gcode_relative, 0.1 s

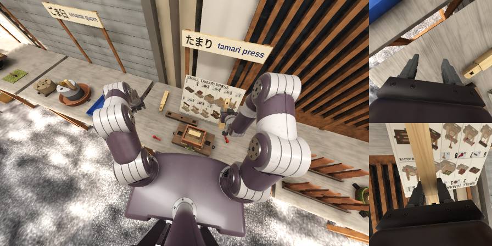R 477 -188 228, 85 6 -52, -7 100 -1, 33. L 517 424 79, 21 14 -97, 57 -82 1, 58. Base. Camera 8 8 866, 48 6 -88, 13 -99 0

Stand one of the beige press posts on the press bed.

T1 G91 G1 X0.0 Y0.0 Z0.0 A0.0 B0.0 C0.0 S23.2
M100 (base) -10.3 20.2 -3.2
